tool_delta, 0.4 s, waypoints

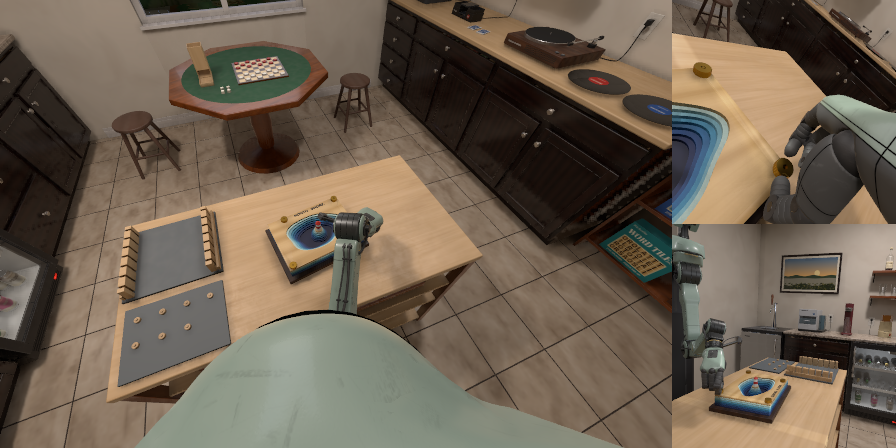R 84 729 494, -4 100 8, 60 -5 80, 16, tips 22 32 129, 23 81 130, 8 53 88, -13 49 79. Base. Camera 796, 0 80 59, 100 0 0

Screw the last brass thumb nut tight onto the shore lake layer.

R500502500502492435499t500499499i500499500m500500501r500500500 B500500500
